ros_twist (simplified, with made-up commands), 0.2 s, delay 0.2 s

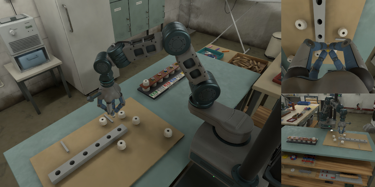R 525 287 144, 0 0 -100, 71 -70 0, 15, tips 0 -18 155, 18 0 155, 0 16 155, -16 0 155. Base. Camera -38 634 771, 56 -53 -64, -72 -69 -4

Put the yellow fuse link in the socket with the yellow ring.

twist: {linear: {x: 0.041, y: -0.276, z: -0.001}, angular: {x: 0.00, y: 0.00, z: 0.00}}
gripper: {position: 0.000}
thumb: {thumb_x: 0.000, thumb_y: 0.000, thumb_z: 0.000}
index: {index_x: 0.000, index_y: 0.000, index_z: 0.000}
middle: {middle_x: 0.000, middle_y: 0.000, middle_z: 0.000}
ring: {ring_x: 0.000, ring_y: 0.000, ring_z: 0.000}
cmd_vel: {linear: {x: 0.000, y: 0.000}, angular: {z: 0.00}}
